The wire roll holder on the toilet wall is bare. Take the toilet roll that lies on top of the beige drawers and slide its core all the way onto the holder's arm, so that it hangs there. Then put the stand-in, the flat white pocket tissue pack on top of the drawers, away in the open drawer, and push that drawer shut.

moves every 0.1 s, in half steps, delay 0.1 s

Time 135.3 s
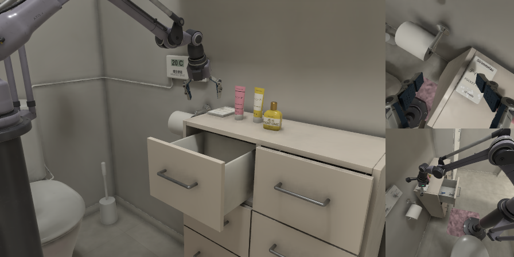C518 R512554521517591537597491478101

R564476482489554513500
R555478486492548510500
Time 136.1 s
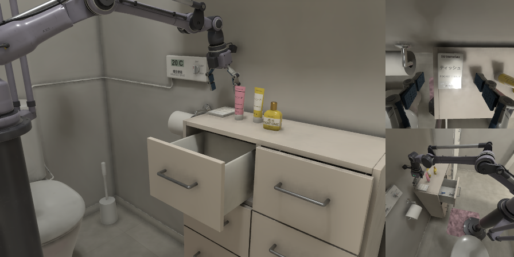C518 R530547516520597516572497430098

hold
hold
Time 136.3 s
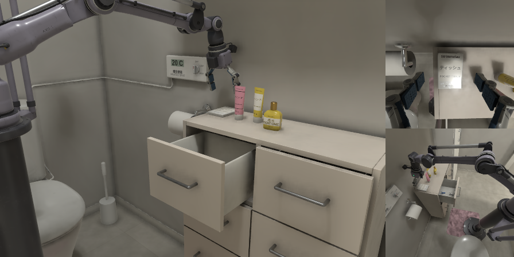C518 R530547516520597516572497430098

R506520506
R512540509
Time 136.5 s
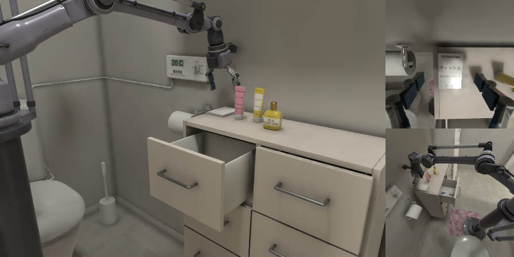C518 R530547516520597516572497430098

R515548510
R517550509
